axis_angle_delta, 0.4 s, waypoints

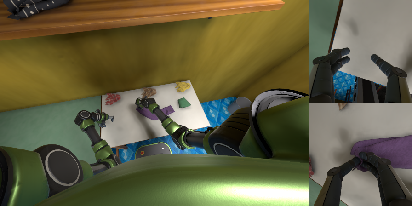R 534 50 44, 16 18 -97, -64 -73 -24, 0, tips 0 -8 146, 12 5 147, -12 5 146. L 408 320 106, -1 0 -100, 36 -93 0, 50, tips 0 34 145, 12 -33 146, -12 -33 146. Base. Head -11 63. Camera 95 -11 945, 45 -9 -89, -19 -98 0

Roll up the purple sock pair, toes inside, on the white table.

right position: -0.5 -0.4 0.6; rotation: 0.75 -0.67 0.00 6.0; thumb: 0.0 2.5 -1.4; index: 0.0 -1.9 -1.0; middle: 0.0 -1.8 -1.0
left position: 0.0 0.0 0.0; rotation: 0.33 -0.73 0.60 0.5; gripper: 5.0; thumb: 0.0 0.0 0.0; index: 0.0 0.0 0.0; middle: 0.0 0.0 0.0
base: 0.0 0.0 0.0
head: -0.1 0.0
